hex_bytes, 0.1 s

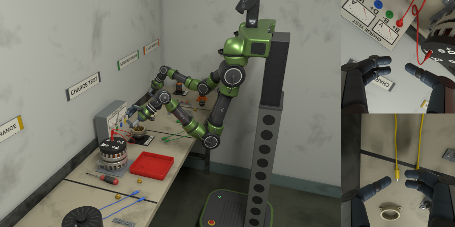R -117 917 2111, 0 100 0, 100 0 3, 25, tips 0 -22 130, 12 21 131, -12 21 131. L -244 721 1403, -85 42 33, -9 50 -86, 26, tips 0 22 130, 12 -21 131, -12 -21 130. Base. Camera 964, -1 44 90, 100 2 0

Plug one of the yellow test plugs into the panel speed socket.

800800800800800800CC28008008008008008008008008008067D37EE7D781C998CB7800800800800800800800800800800800800
